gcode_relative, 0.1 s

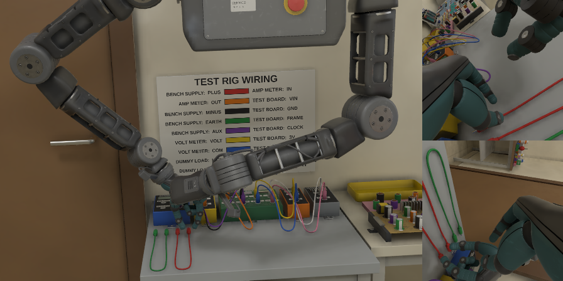R 90 178 132, 86 -1 -51, 0 100 -2, 13, tips 15 27 124, 15 67 126, 7 44 74, -10 40 66. L 164 180 43, 0 0 -100, -1 100 1, 7, tips 15 -31 125, 15 -63 126, 6 -43 74, -10 -40 66. Base. Camera -1296 153 610, 97 -3 -23, -4 -100 -4

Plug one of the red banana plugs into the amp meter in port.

T1 G91 G1 X0.0 Y0.0 Z0.0 A0.0 B0.0 C0.0 S13.6
T2 G91 G1 X3.2 Y-0.3 Z-6.7 A0.0 B0.0 C0.0 S6.6
